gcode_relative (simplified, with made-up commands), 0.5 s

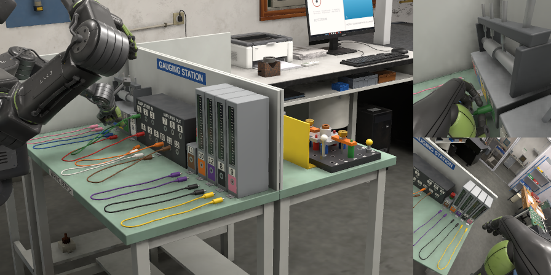R 304 -166 440, 0 0 -100, 100 0 0, 96, tips 15 -12 123, 21 106 124, 4 106 125, -13 107 122, -28 104 102. L 624 507 41, 49 2 -87, 0 -100 -3, 6, tips 15 -33 105, 18 -62 108, 7 -45 63, -10 -42 56, -22 -42 51. Base. Camera -264 -1538 710, 50 81 -31, 85 -53 -3

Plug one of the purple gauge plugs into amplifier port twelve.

T1 G91 G1 X-1.4 Y0.6 Z0.5
T2 G91 G1 X-54.1 Y-56.4 Z51.1 A-0.3 B-0.3 C-1.9 S6.3
T2 M100 (thumb) 2.3 -0.4 0.9
T2 M100 (middle) 0.0 1.1 8.6
T2 M100 (ring) 0.2 2.2 8.0
T2 M100 (little) -0.7 1.6 5.6
M100 (base) 0.1 0.0 0.1
